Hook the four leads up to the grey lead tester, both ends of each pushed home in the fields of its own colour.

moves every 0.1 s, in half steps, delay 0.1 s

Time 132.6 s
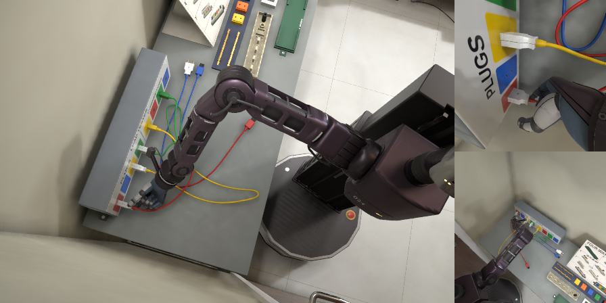C574 R452757280422505437506600500024t512516604i511568605m505537563r492533555l482533550e518683337

Ri506466490
hold
hold
hold
hold
hold
hold
hold
hold
hold
hold
hold
hold
hold
Ri507467490
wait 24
R485494504t501501501i506483498
R505502505t501508499i504487498m500500499r500501499l500500499
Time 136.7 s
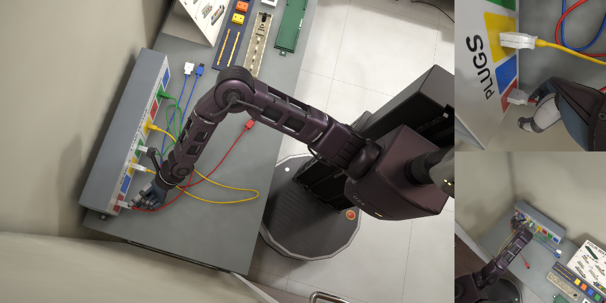C574 R452757280422505437506600500024t512516604i511567605m505537563r492533555l482533550e518683337

R513504519t501498500i502496500m500499500r500501500l500501500
R518500539t500497500m500499500l500500501
R532484551509502504500m500500501r500500501l500500501
R544468550518500497500i499503500
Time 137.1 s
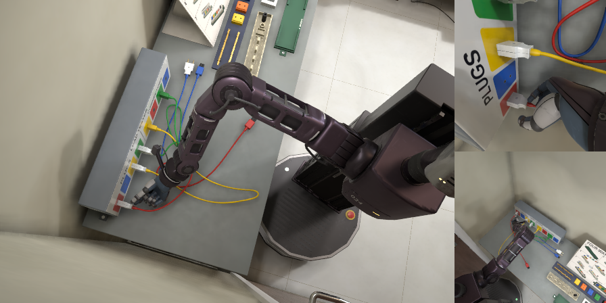C574 R454758285421501439501600500021t513516604i514562605m505536562r492534555l482533550e520680340

R550438539530500494500i499502500
R547420531535500493500
R545434536537492499500
R540462551537482507500
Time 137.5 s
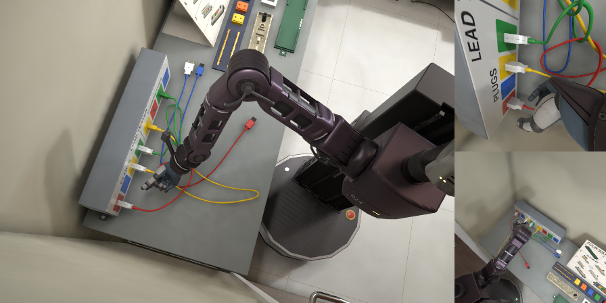C574 R464746293422516440505598520023t513514604i513564605m505537563r492534556l482533550e530659332

R536484573538474513500
R535486586543468513500e536470519
R534488590545466513500
R532490591547464514500
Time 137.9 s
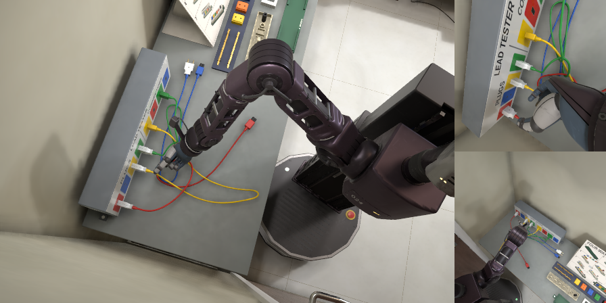C574 R471743308432528432491588546023t513514604i513564605m505537563r492534556l482533550e537652336

R529494594549464514500
R526494597549464512500
R524496597548464510500
R522498598548462510500
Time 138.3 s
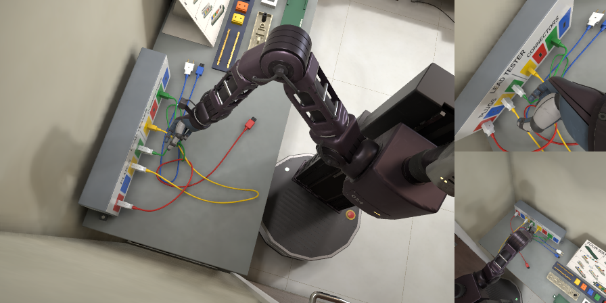C574 R477742327447546429469567567023t513514604i513564605m505537563r492534556l482533550e544650342

R520502598548462508500
R518504599548462508500
R516506599545460507500e514514536
R513508598545460507500e508516531
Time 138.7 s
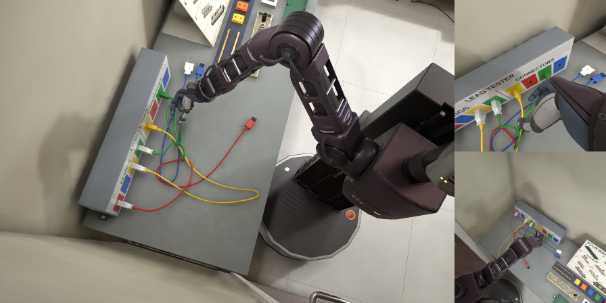C574 R482744348462566435446542573023t513514604i513564605m505537563r492534556l482533550e548651350

R512512600547458504500e499522527
R512516598545458505500e490526523
R509520597543456505500e483532523
R508524593542456503500
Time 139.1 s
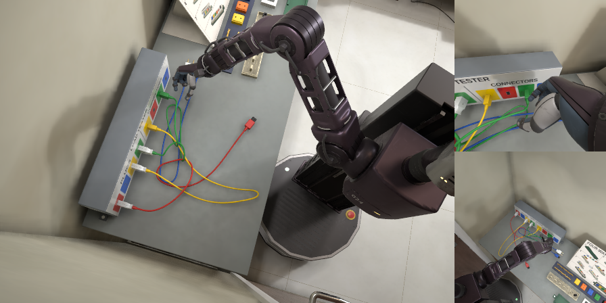C574 R485747369477583449425518563023t513514604i513564605m505537563r492534556l482533550e547656355

R506528585538458502500
R505530575534462503500
R502536562526470504500
R498540548519478501500
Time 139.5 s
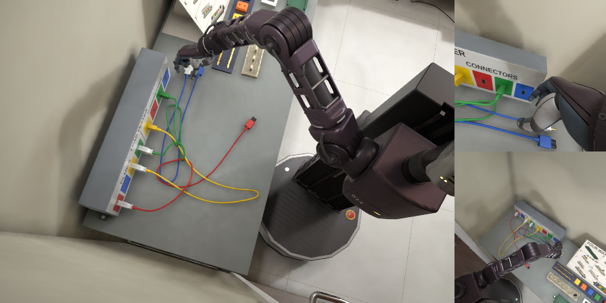C574 R486753386487593466409503542023t513514604i513564605m505537563r492534556l482533550e544665361

R496542530511488501500
R495540514
R499524502
hold
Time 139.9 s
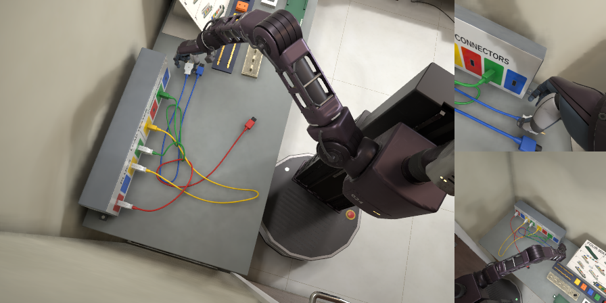C574 R485762392489595471406500534023t513514604i513564605m505537563r492534556l482533550e542672364

hold
hold
R499500498
hold
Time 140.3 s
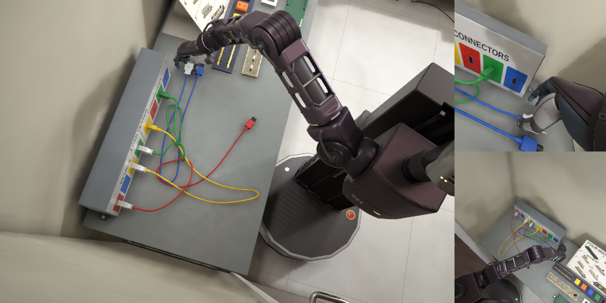C574 R485762392489595471406499535023t513514604i513564605m505537563r492534556l482533550e542672364

hold
R498518486499500498500
R495538474
R493546475
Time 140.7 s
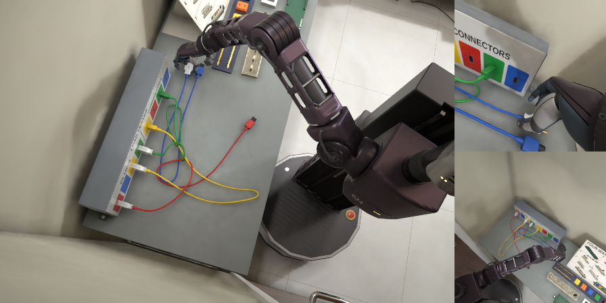C574 R485766390490595471406500535023t513514604i513564605m505537563r492534556l482533550e541674365

R495540481
R497526488
R501518489
R516508490502506499500
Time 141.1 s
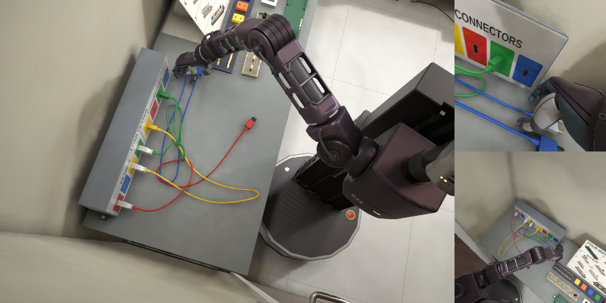C574 R484772388490595471406500535023t513514604i513564605m505537563r492534556l482533550e541678367

R535502484502512499500
R558500476501518502500e534472512
R572500468498522501500e525466500
R579500463500526500500
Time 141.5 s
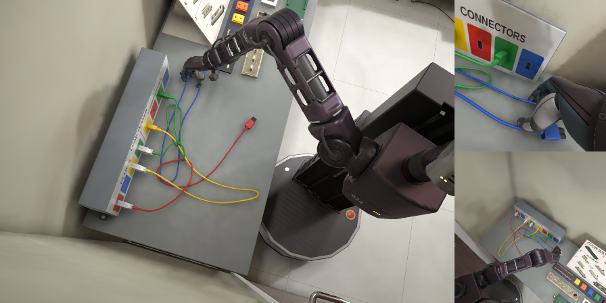C574 R494773384486595472411500545023t513515604i513564605m505537563r492534556l482533550e546673368

R576500457500530500500
R572500452502534499500t500499500
R567500449500536500500
R561500449500536500500
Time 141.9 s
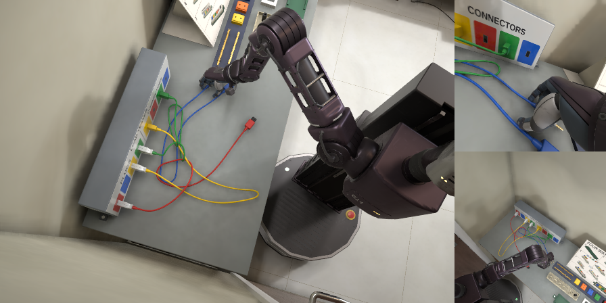C574 R508773375480595476423500564023t513515604i513564605m505537563r492534556l482533550e542667361

R555500448500534500500
R545500457499528498500
R533498469499520498500
R514490482500512500500
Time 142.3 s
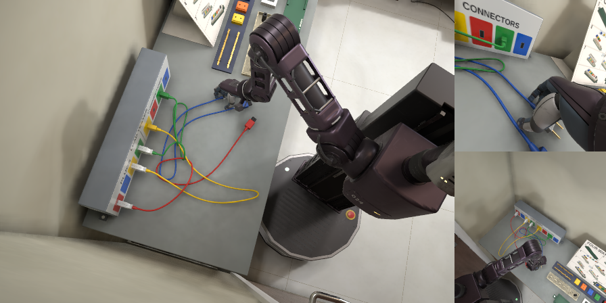C574 R517772367476595481437500578024t513514604i513564605m505537563r492534556l482533550e539666357

R499478490500506500500e496480478
R492458494500514500500e483464443
R495448495500524500500e464460404
R497462495500520500500e468474419
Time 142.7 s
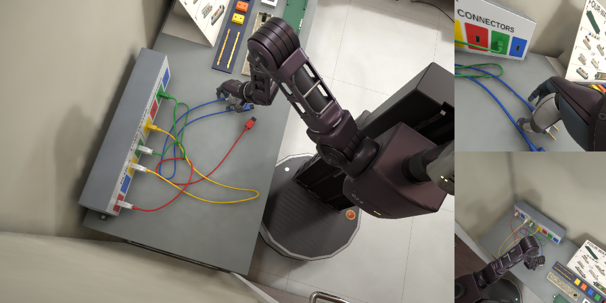C574 R517765366474595483446500584024t513514604i513564605m505537563r492534556l482533550e536660346

Re484492463
R499498498
hold
hold
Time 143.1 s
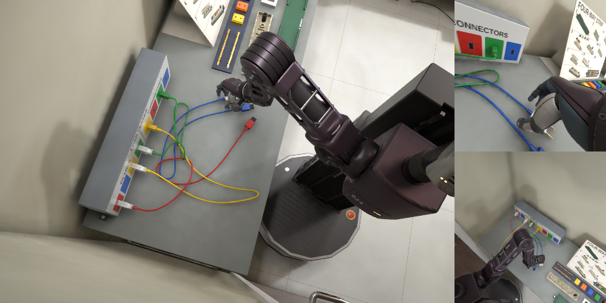C574 R516764366474595484449501586024t513514604i513564605m505537563r492534556l482533550e534658341

R501494496503488503500t500505500i500496500e495504495
R498490494505476505500e490508492
R500486494510464506500i500496500e491508498
R498484494512456507500t500504499i500496499m500500499l500500499
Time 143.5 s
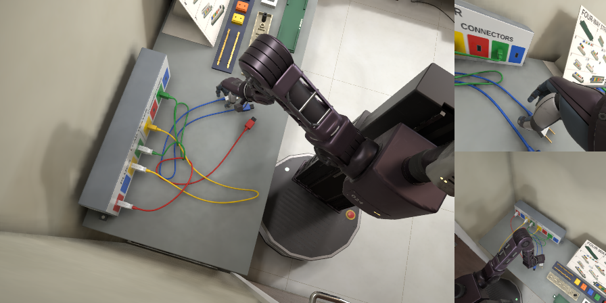C574 R516762365474595484437496578018t513518604i513561605m505537563r492534556l482533550e532659340

R501486496514448507500t501519495i502481495m500500498r500500498l500500498
R501486496516444506500t501508499i501492499m500500499r500500499l500500499
R501488496516442506500t502522492i503479492m500500498r500500498l500500499e507506519
R501488496516442504500t499490503i498510503m500500501r500500501l500500501e509504518
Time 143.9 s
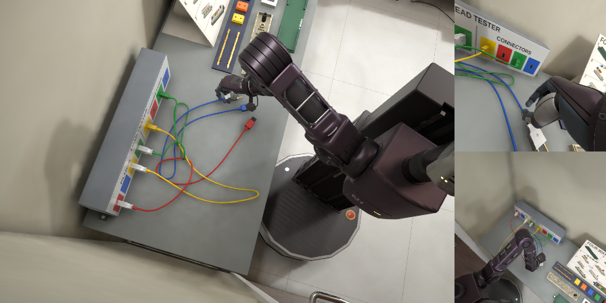C574 R516759365476596484414486548000t514532601i514547602m505536561r492534554l482533549e533660343

R501490498515440502500i499512503
R504492499516442500500i498514504
R504494499516442500500e503504510
R501494498516442498500e515496517
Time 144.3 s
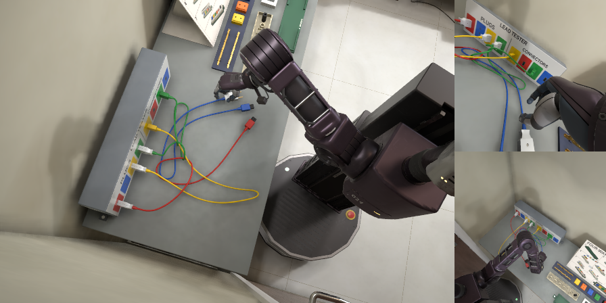C574 R516758365481597487402482508014t512521605i513558605m505537562r492534555l482533550e534661345

R502494499515442496500e519492518
R502494501515442496500
R502496501515440496500
R504498499513440494500
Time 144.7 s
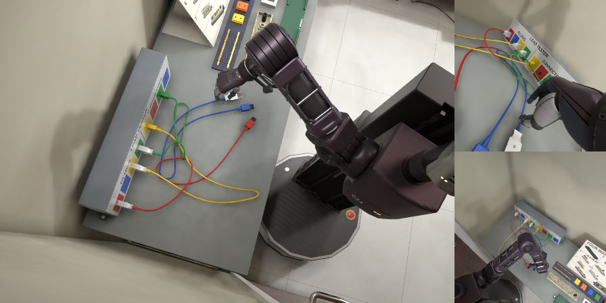C574 R517757366489599491407486466015t512520605i513558605m505537562r492534555l482533550e536660347

R504498499513442493500e503500505
R504498499513442493500
R502496501513442493500
R502500501512442491500
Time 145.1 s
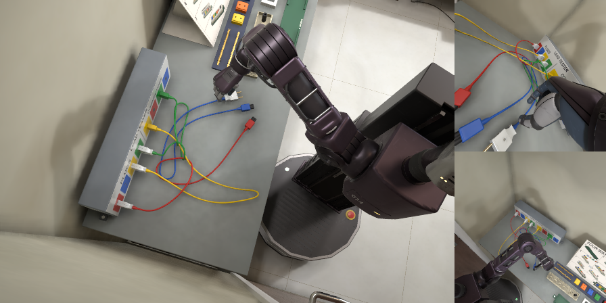C574 R518757366496600497428495431015t512520605i513558605m505537562r492534555l482533550e535661347

R502500501510442489500e492510500
R504502501508440490500e498508507
R505502503506442490500
R503502503506440490500e493514504
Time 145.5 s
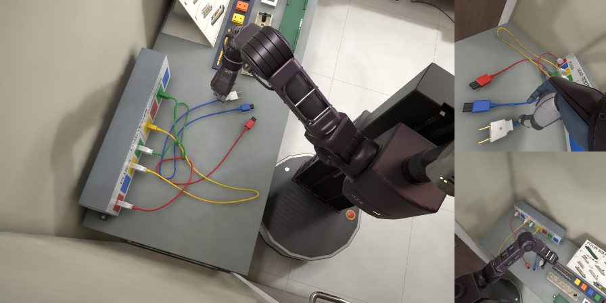C574 R519757367503600502462503408015t512520605i513558605m505537562r492534555l482533550e534663347

R503502503505440488500e493514506
R503504503503442489500
R503504503501446489500
R503506503502450491500
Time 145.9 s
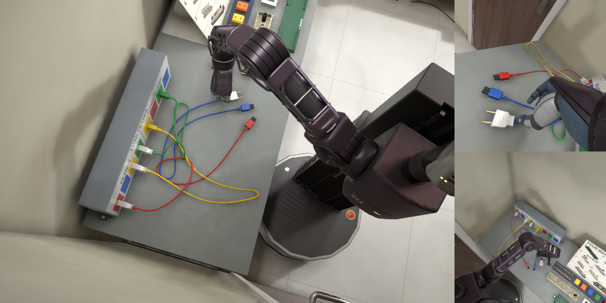C574 R519758369509599507502507400015t512520605i513558605m505537562r492534555l482533550e532666347

R503504503500458494500
R503506503498466494500
R502510508498474494500
R500512508499484496500
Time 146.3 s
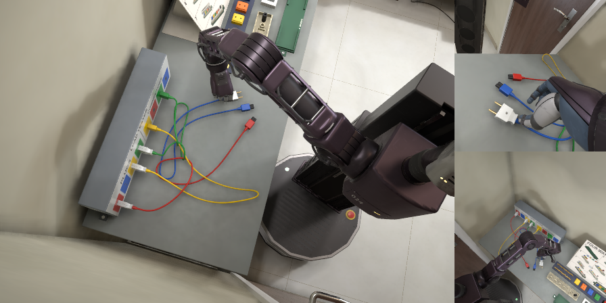C574 R519759370511599509528506404015t512520605i513558605m505537562r492534555l482533550e529669347

R500510506499492498500
hold
hold
hold
R503520503501504502500
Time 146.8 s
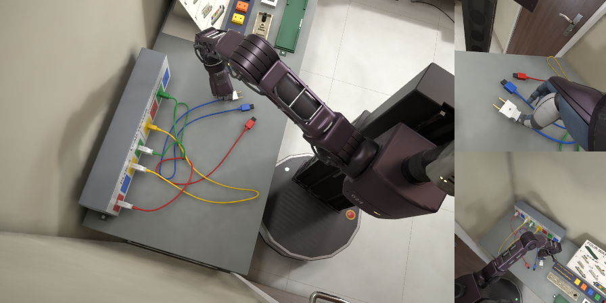C574 R519761371512599509531505405015t512520605i513558605m505537562r492534555l482533550e529671348

R504540507502508501500
R504548507
R503540505
R504528501
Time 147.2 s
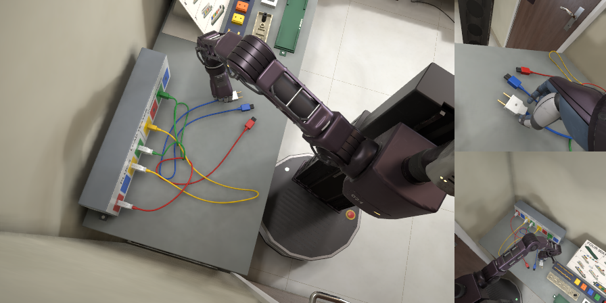C574 R520769373512599510528506404015t512520605i513558605m505537562r492534555l482533550e527676351

R506518498
R504510499
hold
hold
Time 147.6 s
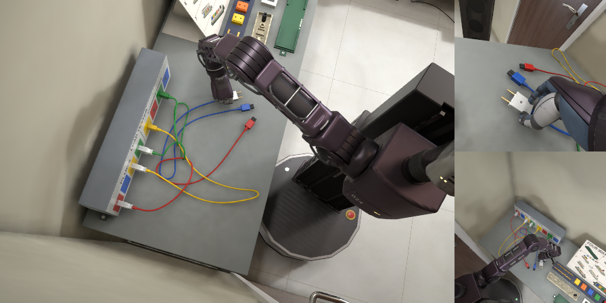C574 R520772373512599510528506404015t512520605i513559605m505537562r492534555l482533550e527678352

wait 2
R499498496498500501500t500507500i500495500
R501496496
R505486488i500494500
R513472478500502500500t500506500i500494500
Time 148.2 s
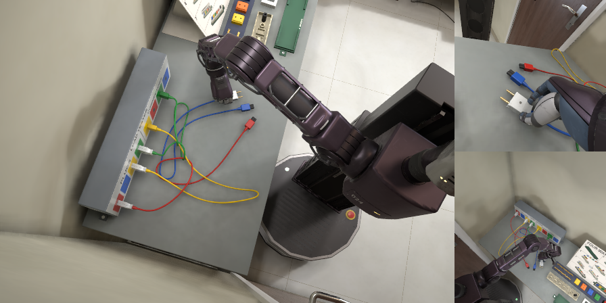C574 R520771372511599509528506404008t512525605i512555606m505536562r492534555l482533550e527677351

R518460460500512500500t501506498i501494498
R521454445500524500500t501512496i502489496m500500498r500500498l501500498
R519458431500534500500t502516494i503485494m500500497
R516468421500540500500t501512496i502489496r500500497
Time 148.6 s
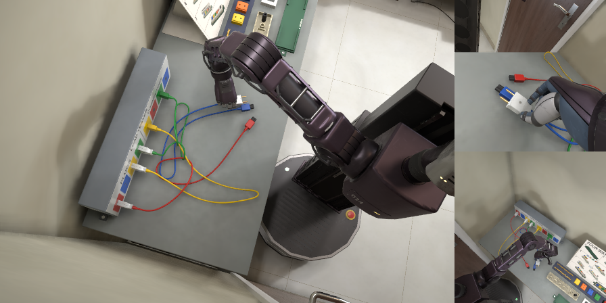C574 R524763362512599508514506401005t513527604i513553605m505537561r492534554l482533549e531666346

R511480416499544498500t501514495i502486495m500500497l501500498
R507488415499544498500t501511496i501489496m500500497r500500498
R505496416498544501500t501514495i502486495r500500498l500500498
R502502413498544501500t501513496i502487496m500500497r500500498l500500498e514474484
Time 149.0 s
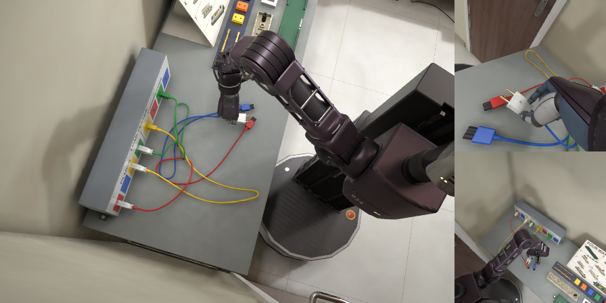C574 R525760346515599504484506402005t513527604i513553605m505537557r492534552l483533547e535657341

R499510411500544500500t502515495i503485495r500500498e512482491
R497518410500544500500t502518494i503483494m500500498r500500498l500500498e511490503
R494526415499540502500t502521492i503480492m500500498r500500498e511504524
R494530421499534502500t502523491i503478491m500500498r500501498l500501498
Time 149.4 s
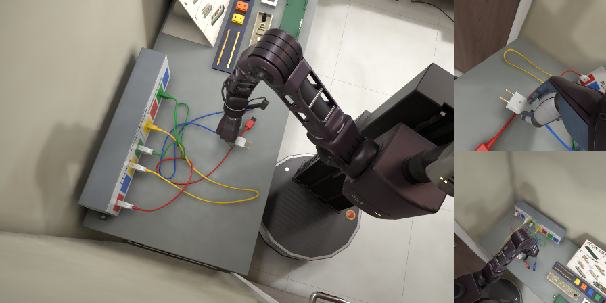C574 R525764328515599499455506411005t513527604i513553605m505537555r492534549l482533544e537655342

R493532434500524500500t503525489i505476489m500501498
R492530446500514500500
R494526460r500501499l500501499
R495522472t503521491i504479491
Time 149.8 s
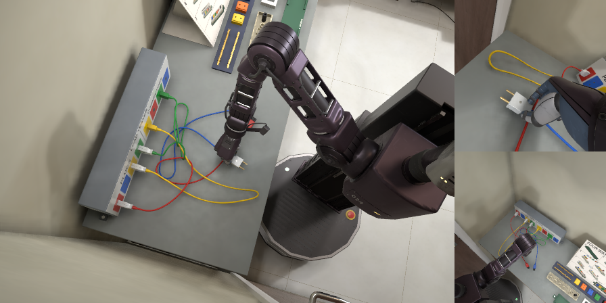C574 R523770317515599497445506417005t512528604i513553605m506538553r492535548l482534543e537661349

R498512484t502513495i503486495
Rt502510497i502489497r499501499
Rt501511497
hold
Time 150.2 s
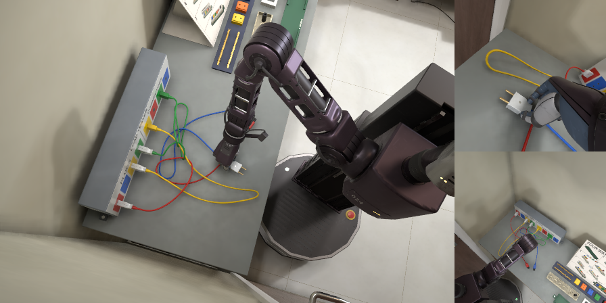C574 R523771315514599497445506417006t513527604i513553605m506538553r491536547l482535542e535663349

hold
Rt501506498i501494498
Rt500500499i500499500
Rt500498500i500502500
Rt500496500i500504500
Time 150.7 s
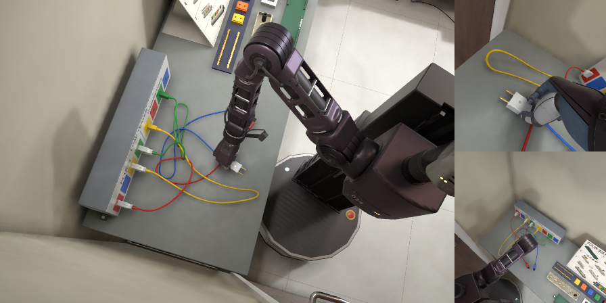C574 R523771315514599497445506417008t513526604i513554605m506538553r491536547l482535542e535663349

Rt500496500i500505500
hold
Ri500501500
Rt500498500m500500501r500499501l500500501
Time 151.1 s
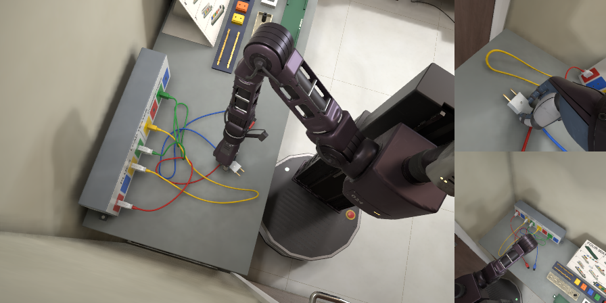C574 R523771315514599497445506417014t513522604i513559606m506538553r491536547l482535542e535663349

R499500498494500493500m500499504l500500502
R496502501485502481500m500500505r500499505l500499502
R495504503475502469500m500500505l501498504
R497504503472502464500m500500505l500499502
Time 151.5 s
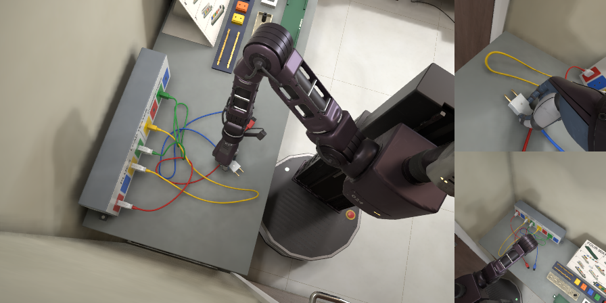C574 R522772315522597490445504417015t513520604i513558605m506537557r491534550l481534544e533665348

R498504501472500464500l500500502
R499502502472500466500r500500502l500500501
R499504504474502465500m500500501
R499504502474502463500m500500501l501500501
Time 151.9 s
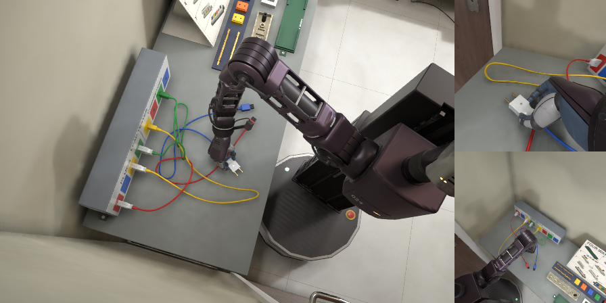C574 R522772316544585472445501416015t513520604i513558605m506537561r491534553l481533547e526672345

R499504502478502473500r500500502l501500501
R500502500488500487500l500500501
R501500498497500497500l500500501
Rr500499501l500500501
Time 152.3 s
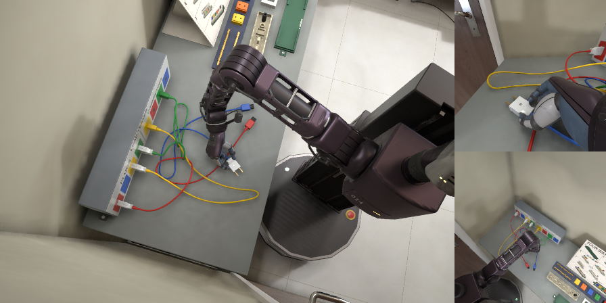C574 R522772316557573462445500416015t513520604i513558605m506537562r491534555l482533548e524678346

Rm500500501l500500501
hold
Rl501500501
Ri499500500
R502498499500502500500
R502500501500512500500
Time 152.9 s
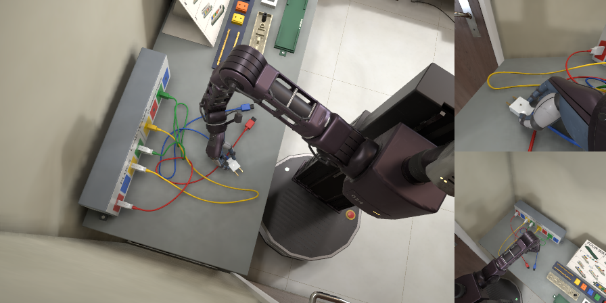C574 R522772316557573462445500417015t513520604i513559605m506537563r491533556l482533550e524678346

R501500504500524500500
R502500506500530500500
R502500508500532500500
R504500507500532500500
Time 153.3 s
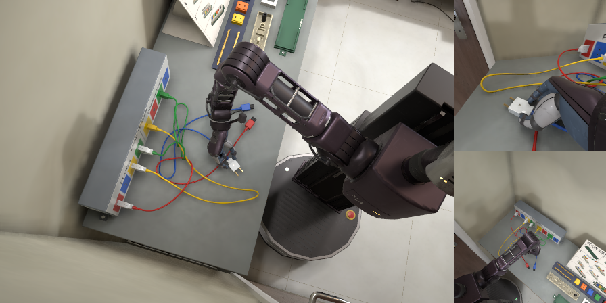C574 R522772317549573452430500428015t513520604i512559605m506537563r491533556l482533550e525678348

R503500505500530500500
R503500503502520499500
hold
hold
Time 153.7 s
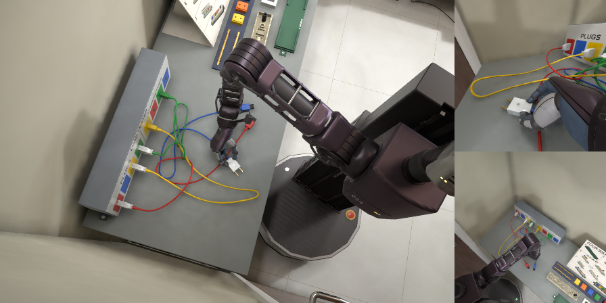C574 R522772318542573446420500439015t513520604i512559605m506537563r491533556l482533550e526677350

hold
Rt500504500i500494500
hold
Ri501494500
Rt500503501i501494500
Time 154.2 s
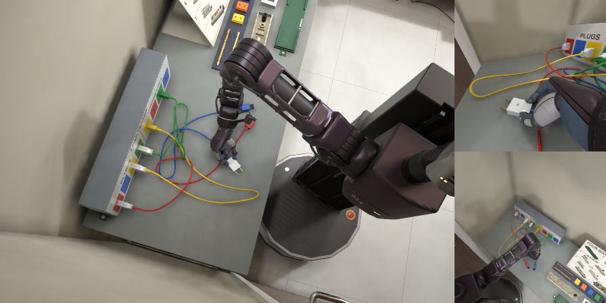C574 R522772318542573446421500439009t513523604i513553606m506537563r491533556l482533550e526677350

Rt500503500i500497500
Rt500505499i501493498
Rt501515495i502484494m500500497r500500498l500500498
Rt502521492i504478490
R493490498t502521492r500500497
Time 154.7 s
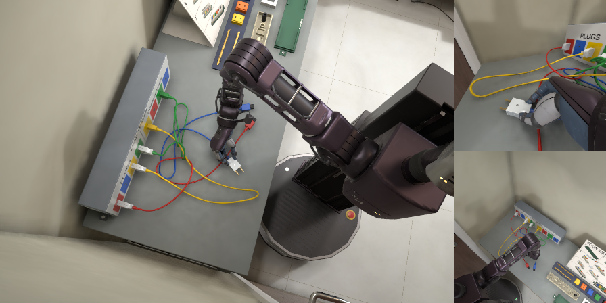C574 R522772318542573446421500439007t513525604i513551605m506537561r491533555l482533549e526677350

R481476499t502519493i504481492m500500497l501500498
R469462500497504497500t502517494i502482493r500500498
R460456498490512486500m500500497r500500498l501500498
R455454495483522475500m500500497r500500498l500500498
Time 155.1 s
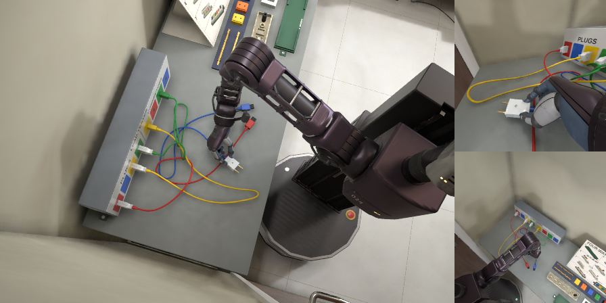C574 R518767318542572444420501441006t512526604i516551606m506537558r492533552l483533547e527673347

R453458494480528470500e495498489
R456464491479530466500t502521493i504478491m500500498r500500498l500500498
R460472488479532466500t503524490i505475488m500500498r500501498
R463476485478534464500t503528488i506472485m500500498l500501499
